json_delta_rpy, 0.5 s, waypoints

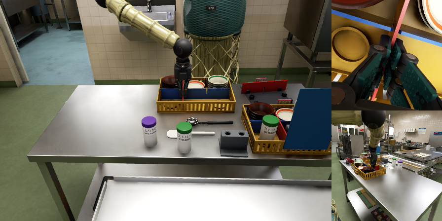R 677 -84 64, 0 0 -100, -16 99 0, 3. Base. Camera 1757 104 697, -80 -21 -56, -22 97 -4

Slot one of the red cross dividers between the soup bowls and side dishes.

{"arm": {"position": {"x": 0.3, "y": -0.1, "z": -0.1}, "grip": 0.17}}
